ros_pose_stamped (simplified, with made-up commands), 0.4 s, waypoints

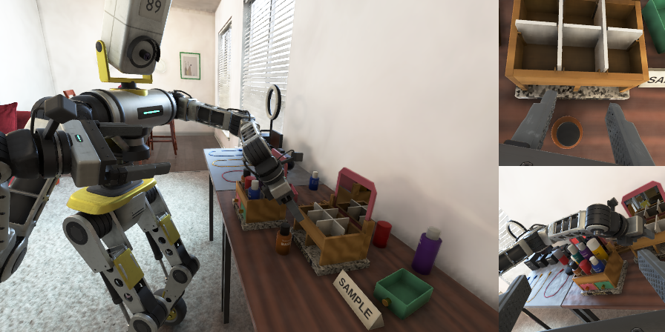R 308 -278 351, 47 88 -10, 79 -47 -39, 110. L 579 -27 139, 55 19 -81, 33 -95 0, 51. Base. Camera 596 -639 473, -24 91 -33, 96 27 5
right_pose: {position: {x: 0.3081, y: -0.2777, z: 0.3510}, orientation: {x: -0.700, y: -0.247, z: -0.493, w: 0.454}}
right_gripper: {position: 0.1100}
left_pose: {position: {x: 0.5790, y: -0.0271, z: 0.1394}, orientation: {x: -0.939, y: -0.158, z: -0.302, w: 0.048}}
left_gripper: {position: 0.0511}
base: {forward: 0.0000, left: 0.0000, turn_left: 0.000}

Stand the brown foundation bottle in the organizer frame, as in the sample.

right_pose: {position: {x: 0.3081, y: -0.2777, z: 0.3508}, orientation: {x: -0.700, y: -0.247, z: -0.493, w: 0.454}}
left_pose: {position: {x: 0.5463, y: -0.0340, z: 0.1053}, orientation: {x: -0.942, y: -0.153, z: -0.296, w: 0.048}}
base: {forward: 0.0001, left: 0.0000, turn_left: 0.000}
